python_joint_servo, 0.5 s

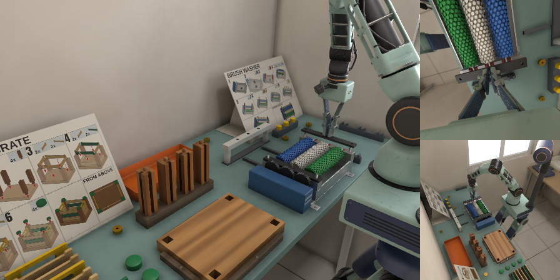R joints 3 35 -49 118 38 44 15, 339 -286 129, 0 0 -100, 100 -1 0, 6. Torso joints 385. Base. Camera -110 820 654, 61 -66 -45, -73 -68 0
arm.servo_j([0.044, 0.612, -0.856, 2.060, 0.666, 0.769, 0.266])
arm.gripper.move(0.006)
torso.move(0.385)
base.move(0.000, 0.000, 0.000)

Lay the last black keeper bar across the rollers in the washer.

arm.servo_j([0.066, 0.632, -0.824, 2.070, 0.696, 0.730, 0.237])
arm.gripper.move(0.000)
